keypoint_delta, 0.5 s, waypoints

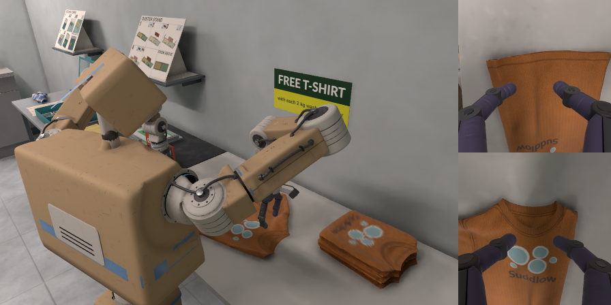R 96 673 899, 1 100 8, -57 7 -82, 45, tips 0 -31 146, 0 31 147. L -257 673 1146, 8 100 5, 57 -8 82, 46, tips 0 31 146, 0 -31 147. Base. Camera 1579, -2 44 90, 100 5 0

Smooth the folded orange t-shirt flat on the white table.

R558492587486506487486496487t500500500i500500500 L555492591490505479494495486t500500500i500500500 B500500500
